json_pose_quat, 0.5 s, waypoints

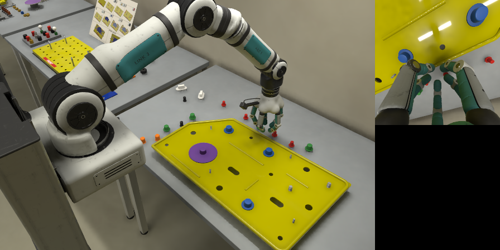R 701 -49 56, -1 0 -100, 97 24 -1, 29, tips 0 -23 146, 21 -7 145, 13 18 146, -13 18 146, -21 -7 146. Base. Camera -93 -666 885, 44 63 -64, 79 -61 -6
{"arm": {"position": [0.701, -0.049, 0.056], "rotation": [0.001, -0.615, -0.789, 0.003], "gripper": 0.029, "thumb": [0.000, -0.023, 0.146], "index": [0.021, -0.007, 0.145], "middle": [0.013, 0.018, 0.146], "ring": [-0.013, 0.018, 0.146], "little": [-0.021, -0.007, 0.146]}, "base": [0.000, 0.000, 0.000]}

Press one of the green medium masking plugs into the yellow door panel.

{"arm": {"position": [0.763, 0.028, 0.039], "rotation": [-0.001, -0.574, -0.819, 0.001], "gripper": 0.031, "index": [0.023, -0.007, 0.146], "middle": [0.014, 0.019, 0.146], "little": [-0.022, -0.007, 0.146]}}
